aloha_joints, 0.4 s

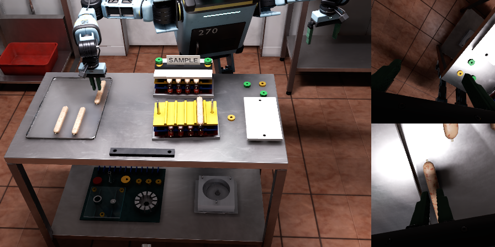R joints 112 115 -92 112 -91 86 13, 249 -608 69, -1 0 -100, -27 -96 0, 14. L joints 140 60 -88 102 108 -110 50, 452 343 291, 1 0 -100, 7 -100 0, 110. Torso joints 425. Base. Camera 1788 -500 1228, -71 14 -69, 22 98 -3
[2.440, 1.047, -1.529, 1.778, 1.884, -1.928, 0.865, 1.00, 1.960, 2.002, -1.614, 1.963, -1.581, 1.499, 0.234, 0.12, 0.425, 0.000, 0.000, 0.000]

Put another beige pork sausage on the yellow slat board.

[2.436, 1.049, -1.531, 1.780, 1.882, -1.924, 0.864, 1.00, 1.964, 1.927, -1.610, 1.897, -1.578, 1.509, 0.243, 0.29, 0.427, 0.000, 0.000, 0.000]
